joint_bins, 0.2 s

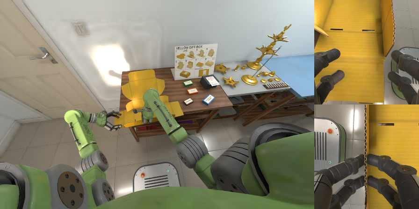R joints -24 -23 86 38 52 -120 61, 447 24 844, -2 21 -98, 99 10 0, 0, tips 18 -6 146, 18 6 146, -18 6 145, -18 -7 145. L joints 30 -7 48 55 108 -146 47, 472 217 828, 8 -76 -64, -99 -10 0, 74, tips 18 43 147, 18 -47 147, -18 -43 147, -18 43 147. Torso joints 679. Base. Head -8 55. Camera 105 -8 1514, 57 -8 -82, -14 -99 0

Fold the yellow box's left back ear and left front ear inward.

128 129 125 128 127 130 126 0 128 128 128 128 128 128 128 128 128 128 128 128 133 113 129 144 137 117 135 144 128 128 128 128 131 128 128 128 128 128 128 128 131 128 128 128 128 128
